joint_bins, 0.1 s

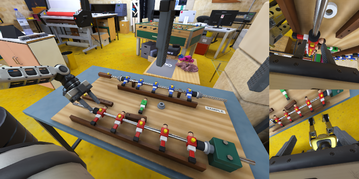R joints 139 8 -88 91 -41 97 -94, 277 37 417, 0 0 -100, 0 -100 0, 110. L joints 87 101 -108 99 134 -71 80, 300 406 98, 10 -69 -72, 99 15 0, 43. Torso joints 400. Base. Head 33 39. Camera 112 46 485, 66 42 -63, 54 -84 0

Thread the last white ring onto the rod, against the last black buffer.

128 128 128 128 128 128 128 255 127 112 130 106 129 105 105 99 128 128 128 128 128 128
